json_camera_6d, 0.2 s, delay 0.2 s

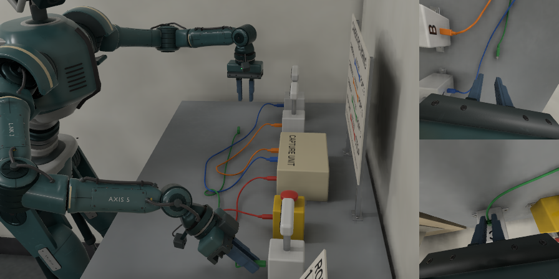R 87 253 1070, 75 64 18, 14 -42 90, 12. L 120 -141 1743, 5 90 44, -96 -7 25, 26. Base. Camera 1587, -5 -90 -43
{"right": {"position": [0.087, 0.253, 1.070], "rotation": [-0.650, 0.643, 0.405, 0.142, -0.421, 0.896], "gripper": 0.012}, "left": {"position": [0.120, -0.141, 1.743], "rotation": [-0.258, 0.438, -0.861, -0.965, -0.071, 0.253], "gripper": 0.026}, "base": [0.000, 0.000, 0.000]}

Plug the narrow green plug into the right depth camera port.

{"right": {"position": [0.098, 0.253, 1.067], "rotation": [-0.650, 0.643, 0.405, 0.142, -0.421, 0.896], "gripper": 0.000}, "left": {"position": [0.120, -0.141, 1.743], "rotation": [-0.258, 0.438, -0.861, -0.965, -0.071, 0.253], "gripper": 0.026}, "base": [0.000, 0.000, 0.000]}
